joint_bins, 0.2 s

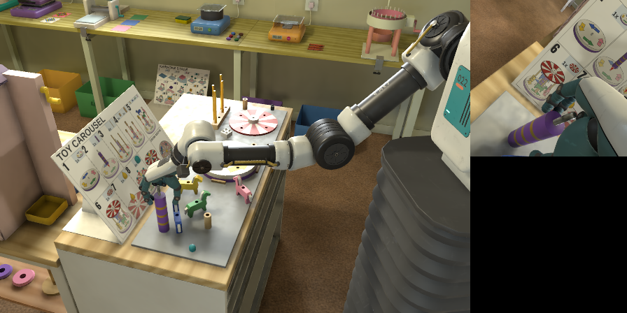R joints 40 -3 54 -13 -59 17, 660 -224 919, 0 0 -100, 97 -23 0, 50, tips 15 14 124, 24 79 125, 6 80 125, -10 40 67, -22 39 59. Torso joints 449. Base. Camera 560 622 1652, -9 -81 -58, -99 11 0

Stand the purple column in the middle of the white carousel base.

128 128 128 128 128 128 107 128 130 128 128 126 128 128 126 128 128 128 128 128 128 128 128 128 128 128
